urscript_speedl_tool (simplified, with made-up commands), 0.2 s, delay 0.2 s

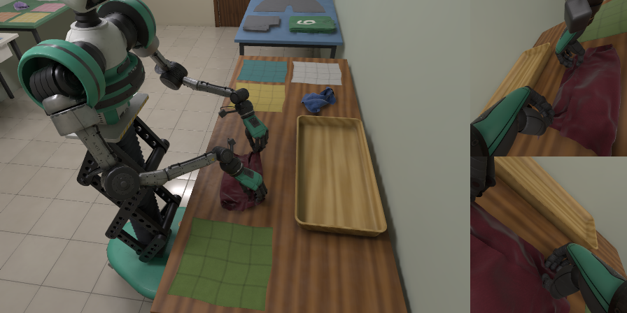R 30 885 795, -5 100 1, 99 5 -11, 15, tips 16 39 120, 21 66 123, 4 72 124, -13 72 122, -28 74 110. L 50 833 990, 0 100 0, -64 0 77, 0, tips 14 -47 122, 21 -55 125, 4 -56 125, -13 -51 122, -28 -53 110. Base. Camera 1680, -2 66 75, 100 3 0

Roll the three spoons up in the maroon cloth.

right: speedl(in_tool([-0.001, -0.006, 0.000, 0.00, 0.00, 0.00]), a=5)
right: rq_move(192)
right: set_thumb([-0.002, -0.026, 0.003])
right: set_index([0.000, 0.008, 0.002])
right: set_middle([0.000, 0.000, 0.000])
right: set_ring([0.000, 0.009, 0.000])
right: set_little([-0.004, 0.012, 0.000])
left: speedl(in_tool([0.000, 0.000, 0.000, 0.00, 0.00, 0.00]), a=5)
left: rq_move(255)
left: set_thumb([0.000, 0.000, 0.000])
left: set_index([0.000, 0.000, 0.000])
left: set_middle([0.000, 0.000, 0.000])
left: set_ring([0.000, 0.000, 0.000])
left: set_little([0.000, 0.000, 0.000])
set_base([0.000, 0.000, 0.00])
